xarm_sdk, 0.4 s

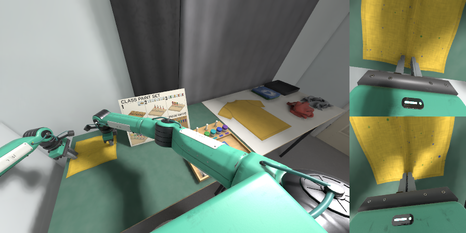R 693 164 28, 1 13 -99, 100 1 1, 2. L 694 369 15, 1 -21 -98, -100 -1 -1, 17. Base. Camera 133 -30 642, 69 -29 -66, -39 -92 0
right.set_servo_cartesian([693.3, 163.9, 27.9, 179.6, -7.5, 90.6])
right.set_gripper_position(18)
left.set_servo_cartesian([693.6, 368.7, 15.2, -179.6, -11.9, -89.6])
left.set_gripper_position(134)
base.move(0.0, 0.0, 0.0)

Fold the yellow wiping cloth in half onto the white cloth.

right.set_servo_cartesian([693.7, 163.7, 27.5, 179.6, -7.3, 90.5])
right.set_gripper_position(2)
left.set_servo_cartesian([694.1, 368.7, 11.8, -179.2, -12.2, -89.7])
left.set_gripper_position(80)
base.move(0.0, 0.1, 0.0)
